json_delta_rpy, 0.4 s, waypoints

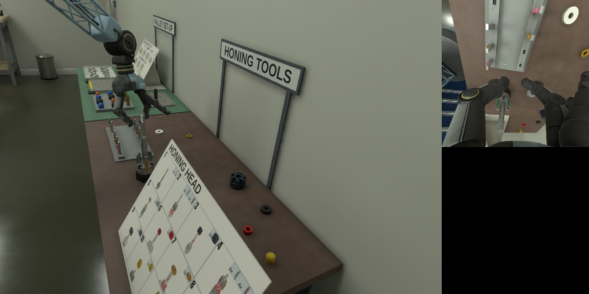R 740 -68 145, -3 -19 -98, 89 -46 7, 23, tips 0 -24 175, 30 125 157, 0 22 178, -30 122 160. Camera 15 -759 580, 80 36 -48, 45 -89 9

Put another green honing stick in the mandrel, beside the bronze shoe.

{"arm": {"position": {"x": 54.8, "y": 64.0, "z": -12.0}, "rotation": {"roll": -3.4, "pitch": 1.9, "yaw": 36.7}, "thumb": {"thumb_x": 0.0, "thumb_y": -0.6, "thumb_z": -0.1}, "index": {"index_x": 0.0, "index_y": -0.1, "index_z": 0.1}, "middle": {"middle_x": 0.0, "middle_y": 0.1, "middle_z": -0.1}, "ring": {"ring_x": 0.0, "ring_y": 3.3, "ring_z": -3.3}}}
